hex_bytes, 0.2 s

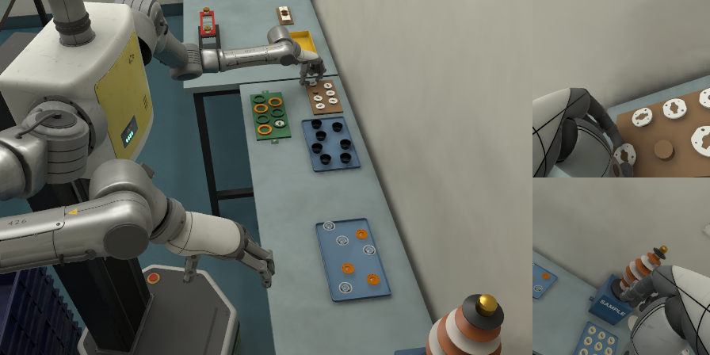R -83 678 467, 5 100 0, 100 -5 2, 104, tips 9 -10 133, 25 112 135, 7 113 135, -11 113 131. L 138 1100 1577, 8 100 -3, -87 5 -48, 11, tips 16 -31 122, 18 -70 124, 7 -47 76, -11 -44 68. Base. Camera 1920, -2 71 70, 100 3 0

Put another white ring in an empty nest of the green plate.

80080080080080080000080080080080080080080080080080080080080C7FB784800800800FFF8008008008008008008017FF7DE8008007F1800800800
